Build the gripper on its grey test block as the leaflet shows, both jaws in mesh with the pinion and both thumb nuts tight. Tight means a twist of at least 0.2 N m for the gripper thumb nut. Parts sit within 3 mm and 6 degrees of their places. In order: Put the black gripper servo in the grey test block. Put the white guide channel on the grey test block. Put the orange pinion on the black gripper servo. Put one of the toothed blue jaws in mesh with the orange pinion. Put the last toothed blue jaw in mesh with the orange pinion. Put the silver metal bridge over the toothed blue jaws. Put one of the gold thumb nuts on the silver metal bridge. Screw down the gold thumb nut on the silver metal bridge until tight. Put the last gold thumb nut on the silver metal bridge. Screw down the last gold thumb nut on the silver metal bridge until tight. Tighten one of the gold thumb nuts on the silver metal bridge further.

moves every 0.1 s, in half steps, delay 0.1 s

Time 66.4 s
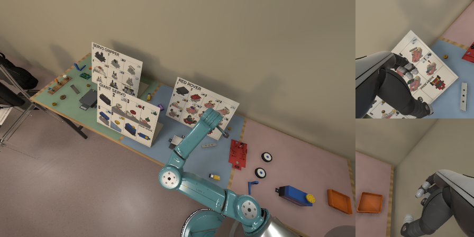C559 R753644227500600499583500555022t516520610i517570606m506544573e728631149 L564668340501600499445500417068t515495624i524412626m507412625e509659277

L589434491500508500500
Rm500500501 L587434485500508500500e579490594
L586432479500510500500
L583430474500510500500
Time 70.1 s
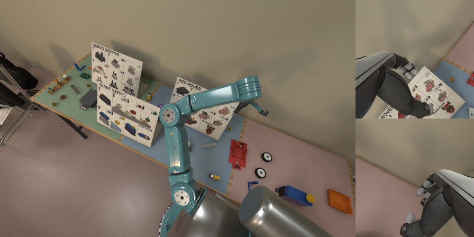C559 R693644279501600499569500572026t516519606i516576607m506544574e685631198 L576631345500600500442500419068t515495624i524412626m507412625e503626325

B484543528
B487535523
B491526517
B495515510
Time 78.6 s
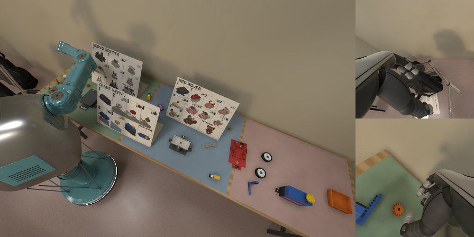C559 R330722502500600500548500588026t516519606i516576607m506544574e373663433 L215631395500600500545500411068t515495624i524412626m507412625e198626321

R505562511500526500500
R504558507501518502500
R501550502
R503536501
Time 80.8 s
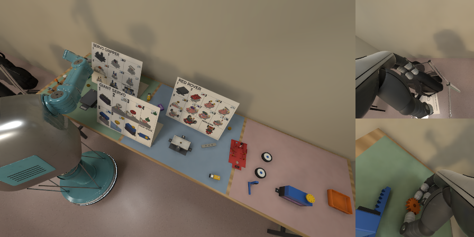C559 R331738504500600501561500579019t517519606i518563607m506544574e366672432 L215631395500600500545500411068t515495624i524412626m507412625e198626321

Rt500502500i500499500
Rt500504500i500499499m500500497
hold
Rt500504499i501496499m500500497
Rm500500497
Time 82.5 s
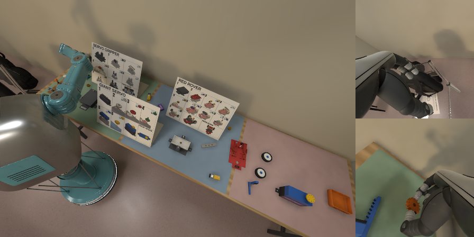C559 R331722504500600501561500579016t517522606i518563609m506545564e369662433 L215631395500600500545500411068t515495624i524412626m507412625e198626321

R501396493500496500500e519444497
R503396487500492500500
R503398479500488500500
R503402470498482501500
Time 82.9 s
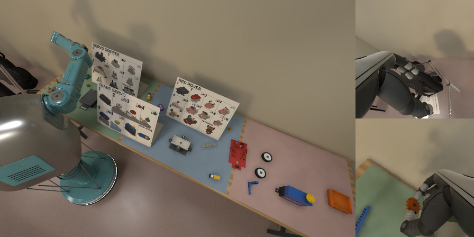C559 R331702503499600501559499581016t517522606i518563609m506545564e372653433 L215631395500600500545500411068t515495624i524412626m507412625e198625321

R505404457498476501500
R508408449499472498500
R507414443499468498500e557460480
R507420438500466500500
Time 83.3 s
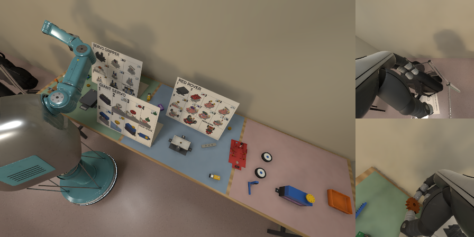C559 R333679493499600501542499591016t517522606i518563609m506545564e386642430 L215631395500600500545500411068t515495624i524412626m507412625e198626321

R507430443498470501500
R507442452497474499500
R503466474
R500488491
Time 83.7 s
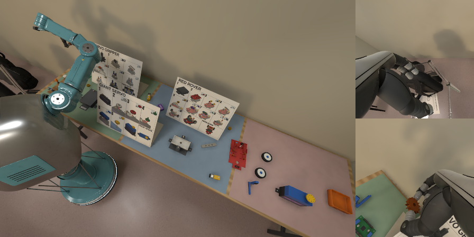C559 R334667482499600501523499597016t517522606i518563609m506545564e393639427 L215631395500600500545500411068t515495624i524412626m507412625e198626321

hold
hold
R500500500500498500500 B499499499
B494495494
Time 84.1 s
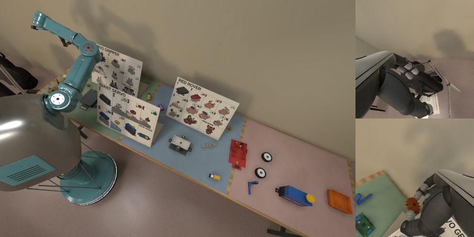C559 R334665481500600501522500598016t517522606i518563609m506545564e393638427 L215631395500600500545500411068t515495624i524412626m507412625e198626321

B486489486
B476481475
B467474466
B460468458
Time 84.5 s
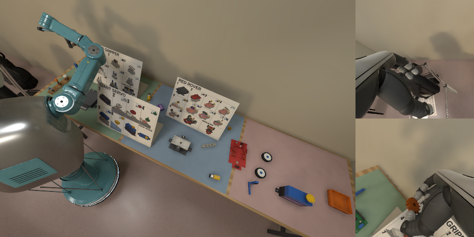C559 R348665478500600501525499597016t517522606i518563609m506545564e405638421 L225632397500600500541500409068t515495624i524412626m507412625e206626323

Rt500501500i501494497 B455464453
B451463450
B450463449
B452464450
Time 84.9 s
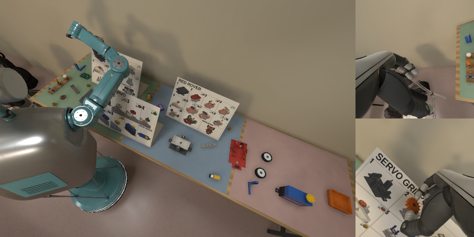C559 R400665460500600501540500592017t517522607i518563608m506545564e452638391 L266631400500600500526500404068t515495624i524412626m507412625e239625330

B457466454
B462470460
B470476468
B479483477
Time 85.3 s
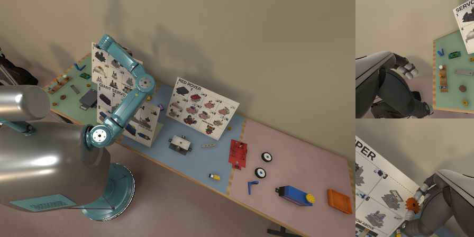C559 R442665438499600501552500585017t517522607i518563608m506545564e481638365 L300631396500600500513500401068t515495624i524412626m507412625e262625332

B488490487
hold
hold
hold
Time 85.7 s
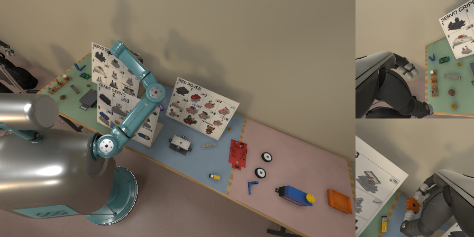C559 R451665431500600501555500584017t517522607i518563608m506545564e486638360 L309631395500600500510500400068t515495624i524412626m507412625e266625331

hold
hold
hold
hold
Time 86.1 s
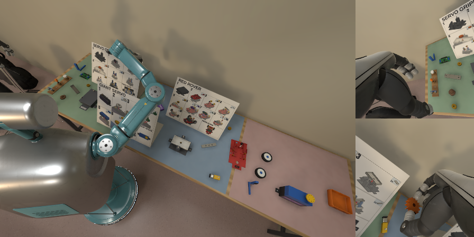C559 R450665432500600501555499584017t517522607i518563608m506545564e486638360 L308631395500600500510500400068t515495624i524412626m507412625e266625332

R518506478500488500500
R538512456500476500500
R552516440500468500500
R558518433500462500500
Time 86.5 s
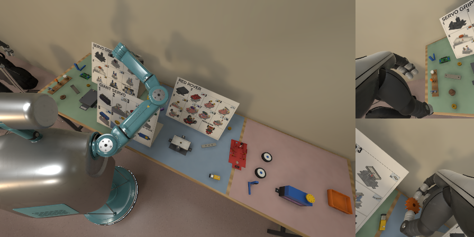C559 R454666428500600501548499588017t517522607i518563608m506545564e492641355 L308631395500600500510500400068t515495624i524412626m507412625e266626332

R559518430498460501500
R560518429498462501500
R560518429498462501500
R558518428498462501500
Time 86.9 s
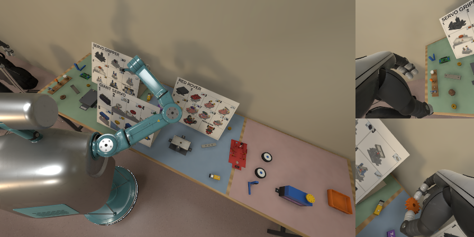C559 R467670413500600501521499598017t517522607i518563608m506545564e507649337 L308631395500600500510500400068t515495624i524412626m507412625e266626331

R559518430498460501500
R560518429498460501500
R560518429500462500500
R559518430499462498500
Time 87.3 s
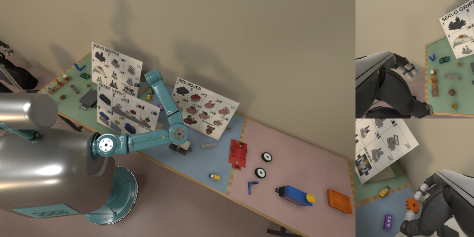C559 R480674398499600501492499600017t517522607i518563608m506545564e515657316 L308631395500600500510500400068t515495624i524412626m507412625e266626331

R559518430497460499500e502536429
R560520429497460499500e498536438
R561520431500460500500e496532444
R560518429500462500500e491526451
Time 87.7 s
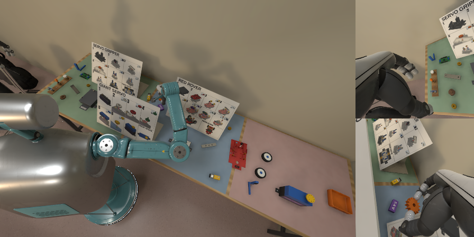C559 R493678383500600500464500593017t517522607i518563608m506545564e515664300 L308632395500600500510500400068t515495624i524412626m507412625e266626332

R560518429499462498500e492522462
R559520430497460499500
R559520430497460499500
R560520429499460498500
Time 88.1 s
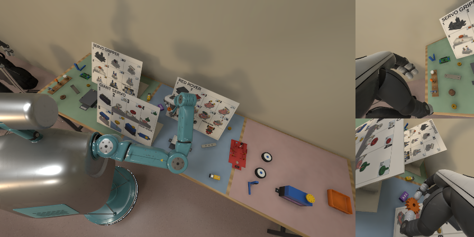C559 R506682368499600501439499579017t517522607i518563608m506545564e514669290 L308631395500600500510500400068t515495624i524412626m507412625e266625331

R560524429499460498500
R558532428497462499500e495486473 Le501500502
R553548428497464499500e493472463
R547564429499466498500e490468458
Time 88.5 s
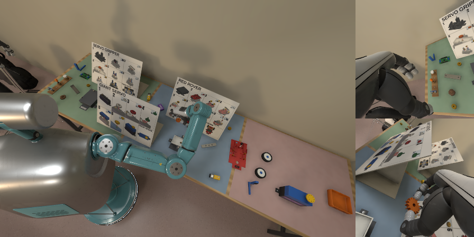C559 R518687353499600501419499559017t517522607i518563608m506545564e513670284 L308631395500600500510500400068t515495624i524412626m507412625e266626332

R533582441499476498500e489476461
R517596453499484498500e487500466
R505602466
R496600475
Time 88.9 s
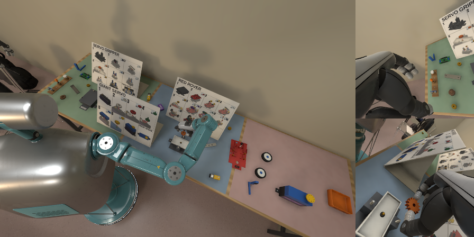C559 R526704340499600500410499543017t517522607i518563608m506545564e510666276 L308631395500600500510500400068t515495624i524412626m507412625e266626332

R495582482
R495560487
R496532493
R499510498
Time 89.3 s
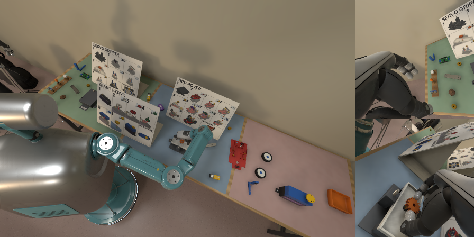C559 R525722335500600500409500542017t517522607i518563608m506545564e508670272 L308631395500600500510500400068t515495624i524412626m507412625e266626332

hold
Rt498502499
hold
hold
